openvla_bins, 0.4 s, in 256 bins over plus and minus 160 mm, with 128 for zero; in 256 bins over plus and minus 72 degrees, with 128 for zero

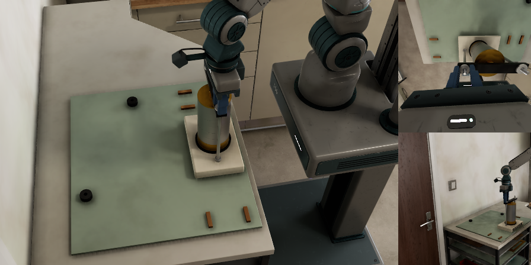R 46 -62 1122, 0 65 76, -24 -74 63, 22. Base. Camera 1059, 0 -65 -76

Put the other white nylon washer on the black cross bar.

128 128 128 128 128 128 91 128 128 128
